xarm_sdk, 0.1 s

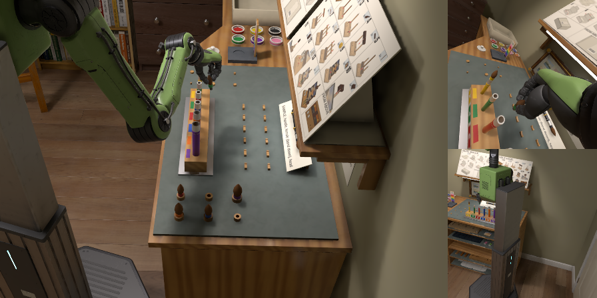R 502 -340 1035, 8 -11 -99, 91 -41 12, 9, tips 15 35 124, 23 58 126, 7 60 125, -10 42 56. Base. Camera -718 -719 1972, 69 18 -70, 29 -96 4
arm.set_servo_cartesian([502.0, -339.8, 1035.5, 173.1, 3.8, 65.4])
arm.set_gripper_position(82)
arm.move_thumb(15.3, 34.9, 123.6)
arm.move_index(23.5, 58.4, 125.6)
arm.move_middle(6.6, 60.0, 124.9)
arm.move_ring(-10.2, 42.2, 56.5)
base.move(0.0, 0.0, 0.0)

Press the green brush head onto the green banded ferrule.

arm.set_servo_cartesian([529.0, -303.2, 1046.2, 177.4, 1.8, 65.6])
arm.set_gripper_position(0)
arm.move_thumb(16.1, 42.8, 121.3)
arm.move_index(22.6, 53.8, 124.2)
arm.move_middle(6.4, 56.3, 123.3)
arm.move_ring(-10.1, 42.2, 56.4)
base.move(-0.1, 0.0, 0.0)
